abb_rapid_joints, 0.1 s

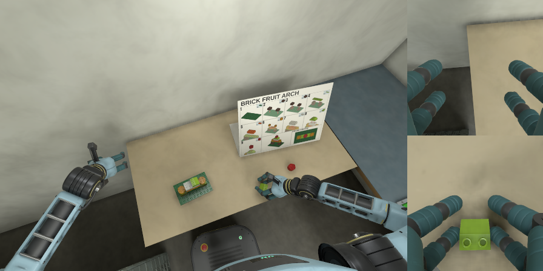R joints -17 71 -30 124 -126 32 -103, 338 -205 807, 33 47 -82, 81 -59 -1, 24, tips 19 -20 131, 19 20 131, -19 22 131, -19 -23 132. L joints 66 83 -71 117 -116 59 -50, 523 360 1019, 57 0 -82, 0 -100 0, 63, tips 19 40 131, 19 -40 131, -19 -40 131, -19 40 131. Torso joints 746. Base. Camera 205 72 1708, 44 -8 -89, -24 -97 -3
T_ROB_R: MoveAbsJ [-16.7,71.1,-29.9,124.1,-126.4,31.7,-103.5], vmax, fine, tool0;
T_ROB_R: g_MoveTo 23.6;
T_ROB_R: Set_thumb [18.6,-19.7,131.2];
T_ROB_R: Set_index [18.6,20.1,131.1];
T_ROB_R: Set_middle [-18.6,22.0,131.4];
T_ROB_R: Set_ring [-18.6,-22.7,131.6];
T_ROB_L: MoveAbsJ [66.1,83.3,-71.1,117.3,-116.1,58.7,-50.0], vmax, fine, tool0;
T_ROB_L: g_MoveTo 63.3;
T_ROB_L: Set_thumb [18.6,39.9,130.9];
T_ROB_L: Set_index [18.6,-39.6,130.9];
T_ROB_L: Set_middle [-18.6,-40.0,131.1];
T_ROB_L: Set_ring [-18.6,39.9,130.9];
Set_torso [746.4];
Set_base [0.0,0.0,0.0];

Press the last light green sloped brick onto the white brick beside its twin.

T_ROB_R: MoveAbsJ [-16.9,72.2,-29.1,125.5,-126.4,32.1,-102.2], vmax, fine, tool0;
T_ROB_R: g_MoveTo 13.3;
T_ROB_R: Set_thumb [18.6,-12.7,128.2];
T_ROB_R: Set_index [18.6,10.1,127.1];
T_ROB_R: Set_middle [-18.6,11.0,127.4];
T_ROB_R: Set_ring [-18.6,-10.7,127.6];
T_ROB_L: g_MoveTo 63.8;
T_ROB_L: Set_thumb [18.6,40.1,130.9];
T_ROB_L: Set_index [18.6,-39.9,130.9];
T_ROB_L: Set_middle [-18.6,-39.6,130.9];
Set_base [0.1,0.1,0.0];
